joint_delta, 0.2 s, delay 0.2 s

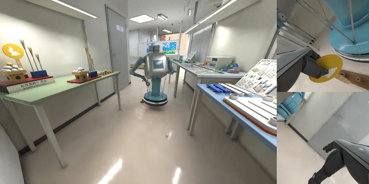R joints 32 36 -28 109 72 -45 -45, 538 -108 520, 18 35 -92, 42 82 39, 96, tips 15 -12 123, 21 105 124, 4 107 125. L joints 48 42 -89 107 42 -31 -40, 315 78 356, 13 -4 -99, 24 97 -1, 3, tips 15 -38 124, 21 -56 125, 5 -56 125. Torso joints 17. Base. Camera -1721 593 1036, 92 -14 -37, -15 -99 -1

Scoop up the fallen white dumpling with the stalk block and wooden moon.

R500499499498501501498500t500500501i500501500m500500500 L452495512513244509850497t502478491i499511496m500508497 B500500500
